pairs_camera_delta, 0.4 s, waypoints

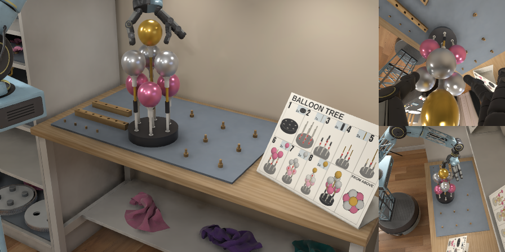R -150 -329 1913, 5 100 3, 99 -5 11, 105, tips 0 -65 176, 30 124 157, 0 63 178, -30 125 157. Camera 910, 0 -90 -43

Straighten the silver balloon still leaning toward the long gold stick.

position x=+0 y=+8 z=+4 rotation rx=-1.0 ry=-0.5 rz=-0.2 grip=+1 thumb thumb_x=+0 thumb_y=+0 thumb_z=+0 index index_x=+0 index_y=+0 index_z=+0 middle middle_x=+0 middle_y=+0 middle_z=+0 ring ring_x=+0 ring_y=+0 ring_z=+0
